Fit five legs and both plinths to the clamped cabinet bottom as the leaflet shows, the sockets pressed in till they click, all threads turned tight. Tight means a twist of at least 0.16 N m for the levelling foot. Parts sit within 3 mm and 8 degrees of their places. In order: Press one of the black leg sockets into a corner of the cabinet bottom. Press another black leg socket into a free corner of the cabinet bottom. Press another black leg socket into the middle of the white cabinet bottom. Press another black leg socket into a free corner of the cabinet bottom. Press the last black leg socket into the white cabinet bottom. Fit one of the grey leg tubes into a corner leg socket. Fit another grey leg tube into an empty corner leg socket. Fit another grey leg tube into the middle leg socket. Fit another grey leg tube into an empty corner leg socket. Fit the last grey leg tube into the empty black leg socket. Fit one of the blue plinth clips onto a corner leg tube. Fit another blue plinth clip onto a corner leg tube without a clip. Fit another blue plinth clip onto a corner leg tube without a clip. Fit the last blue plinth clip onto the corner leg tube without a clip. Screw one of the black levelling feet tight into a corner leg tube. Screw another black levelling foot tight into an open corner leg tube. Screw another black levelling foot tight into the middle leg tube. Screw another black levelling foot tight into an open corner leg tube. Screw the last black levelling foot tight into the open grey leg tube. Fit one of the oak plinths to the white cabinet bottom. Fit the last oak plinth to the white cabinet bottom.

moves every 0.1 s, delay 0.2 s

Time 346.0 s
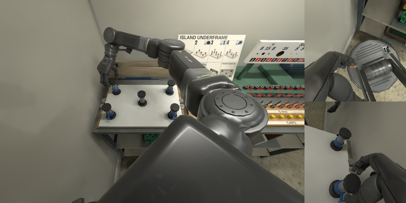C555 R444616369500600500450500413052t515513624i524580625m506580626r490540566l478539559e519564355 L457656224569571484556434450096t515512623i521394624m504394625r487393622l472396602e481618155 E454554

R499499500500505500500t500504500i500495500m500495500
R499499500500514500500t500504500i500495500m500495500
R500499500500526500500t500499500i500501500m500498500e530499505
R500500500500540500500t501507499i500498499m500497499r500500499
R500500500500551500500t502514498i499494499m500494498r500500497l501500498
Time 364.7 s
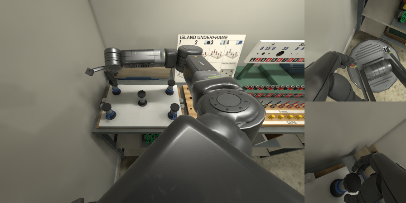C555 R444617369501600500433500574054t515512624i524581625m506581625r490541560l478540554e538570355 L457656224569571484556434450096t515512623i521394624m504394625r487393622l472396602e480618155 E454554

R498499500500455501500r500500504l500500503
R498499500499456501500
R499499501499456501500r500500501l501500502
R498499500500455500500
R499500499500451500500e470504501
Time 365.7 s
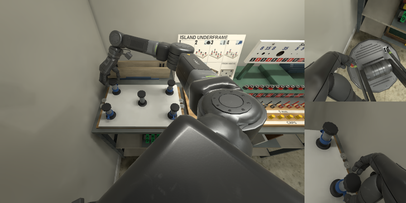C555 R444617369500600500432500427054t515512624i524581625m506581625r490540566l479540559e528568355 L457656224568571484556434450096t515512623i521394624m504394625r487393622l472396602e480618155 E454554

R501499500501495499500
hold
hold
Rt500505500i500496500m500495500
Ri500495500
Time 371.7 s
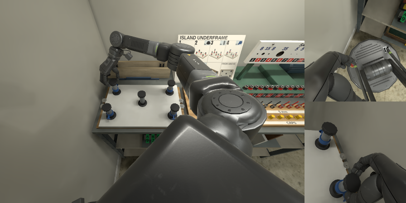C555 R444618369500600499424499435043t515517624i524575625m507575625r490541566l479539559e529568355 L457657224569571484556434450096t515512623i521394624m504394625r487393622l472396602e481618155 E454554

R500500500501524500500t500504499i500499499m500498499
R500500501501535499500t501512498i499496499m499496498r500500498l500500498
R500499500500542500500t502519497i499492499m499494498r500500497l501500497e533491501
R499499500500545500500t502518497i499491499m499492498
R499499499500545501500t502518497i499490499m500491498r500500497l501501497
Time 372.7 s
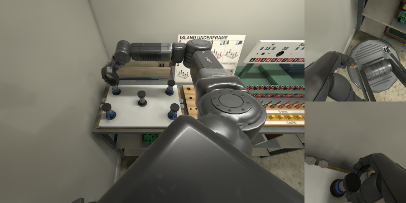C555 R444618370500600500408500539038t514519624i524572625m506572625r490541561l479540554e545565356 L457656224569571484556434450096t515512623i521394624m504394625r487393622l472396602e480618155 E454554

R499500500500559500500
R499500500500562499500e451510497
R499500501500562499500r499501498l500501499
R499499500500544499500
R499499500500523499500
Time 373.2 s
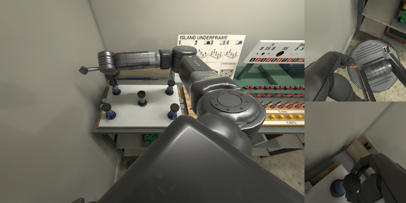C555 R444618370499600500475500597038t515519624i524572625m506572625r490541557l478541552e532570355 L457656224568571484556434450096t515512623i521394624m504394625r487393622l472396602e480618155 E454554

hold
R500500500500501499500
hold
Rt502511498i499494499m500495499r500501500
Rt500502500i500499500m500499500r500500499
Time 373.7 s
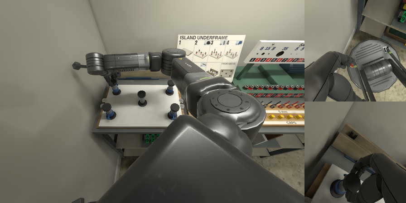C555 R444618370499600500505500600038t515519624i524572625m506572625r490542556l478542551e522572353 L457656224569571484556434450096t515512623i521394624m504394625r487393622l472396602e481618155 E454554

R499500500500499500500t500499500i500501500m500501500r500499500
R499500500500498500500t500499500i500502500m500502500r500499500
R500500500500494500500t500498500i500502500m500502500
R500500500500487500500t500498500i500503500m500503500r500501500
R500500500500475500500t500494500i500507500m500507500r500499502l500499502
R499499501500458500500t500495500r500499504l501498503e536490506
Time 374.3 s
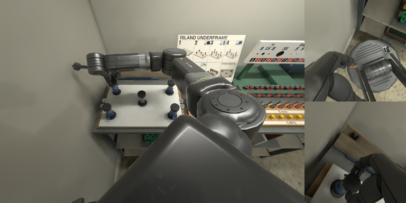C555 R444618370500600500500500600043t514517625i524575625m506574626r490541556l478542551e523572354 L457656224569571484556434450096t515512623i521394624m504394625r487393622l472396602e481618155 E454554

R499499500500445500500t501497500r500499507l501498506
R500499500500439500500
R500499499500441500500r500500504l500500503e536484502
R499499500500447501500r500500502l500500502
R498498500499452501500r500500502l500500502
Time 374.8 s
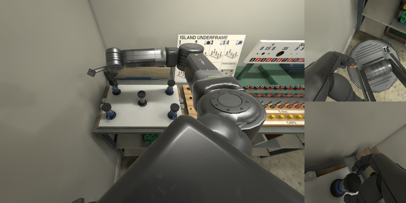C555 R444618370501600500430500571054t515512625i524581625m506581626r490541563l479539557e538568356 L457656224569571484556434450096t515512623i521394624m504394625r487393622l472396602e480618155 E454554

R498499500499456501500r500500502
R498498501500457501500
R499499501500457501500
R499500500500456500500
R499500499500452500500
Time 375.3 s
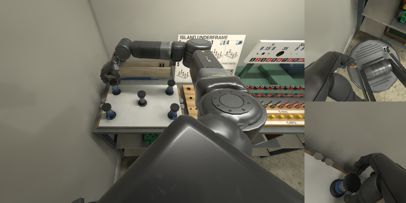C555 R444618370500600500400500501054t515512625i524581625m506581626r490540566l478539559e544564356 L457656224569571484556434450096t515512623i521394624m504394625r487393622l472396602e480618155 E454554

R498500498500451500500
R498499498500465500500
R498499499500483500500
R500499500
hold
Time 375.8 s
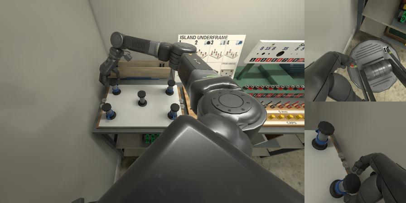C555 R444618369500600499422500438054t515512625i524581625m506581626r490540566l478540559e531568355 L457656224569571484556434450096t515512623i521394624m504394625r487393622l472396602e481618155 E454554

hold
R499500500500501500500t500505500i500495500m500494500
hold
R499500499500501500500t500505500i500495500m500494500
Rt500504500i500495500m500494500
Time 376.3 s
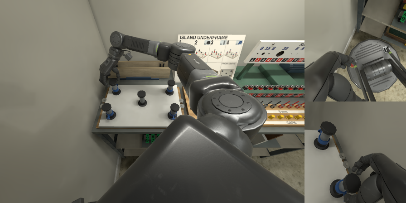C555 R444618369500600499422499437050t515514625i524579625m506578626r490540566l478540559e530568356 L457656224569571484556434450096t515512623i521394624m504394625r487393622l472396602e481618155 E454554

R500499500500501500500t500504500i500495500m500494500
Rt499500500i500495500m500494500
R499499500500502500500t500499500i500495500m500500499
R499500499500505500500t500505499i499498500m500497499
R499500500500514500500t501514498i499497499m500495498r500500498l501500498
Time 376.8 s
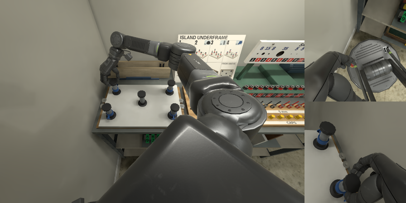C555 R444618369500600499422499438041t515516625i524572626m506572626r490540566l478540559e530568356 L457656224569571484556434450096t515512623i521394624m504394625r487393622l472396602e481618155 E454554

R499500500501525500500t502519497i499495499m500492498r500500497
R500499500501536499500t502514498i499495499m500493498l501500497
R500499500500543500500t502514498i499494499m499492498r500500497
R499500500500546500500i499493499m499491498r500500497l501500498
R499500500500546500500t502516497i499492498m500490497l500500498
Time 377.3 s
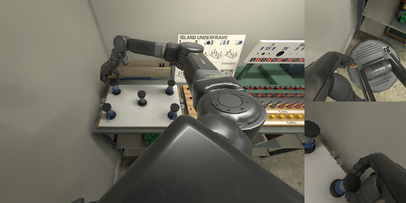C555 R444618369500600500404500471038t515518624i524572626m507572626r490540563l479540557e538567356 L457656224569571484556434450096t515512623i521394624m504394625r487393622l472396602e480618155 E454554

R499501499500545500500t502518496i499491498m500490497r500500497l500500498e508510497
R499501500499548500500t502519496m500489497l500500498e499525494
R499501501499551500500r500501497l500501498
R499501501500551500500l500501498
R499502500500548499500r500501498l500501498
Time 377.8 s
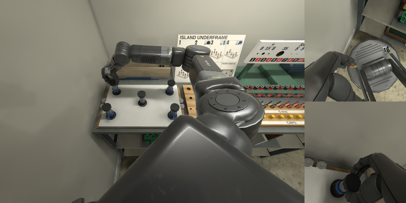C555 R444618370500600500411500546038t515519624i524571625m506571625r490540559l479540554e545570355 L457656224569571484556434450096t515512623i521394624m504394625r487393622l472396602e480618155 E454554

R499502500500542499500
R500502500500535499500
R500502501500528499500t508519496m499488496r500501499l500501499
R501501500500521499500
R501501500499512499500t511519497
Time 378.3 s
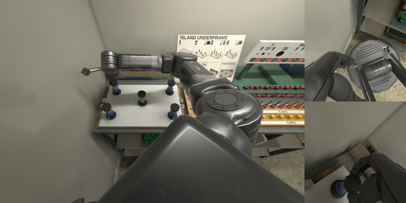C555 R444618370499600501461499592037t510519624i524570625m507572626r490541557l478541552e534576353 L457656224569571484556434450096t515512623i521394624m504394625r487393622l472396602e481618155 E454554

R500501500499506499500t512519497r499501499
hold
Rt513520496
hold
R499501500500503500500t513520496
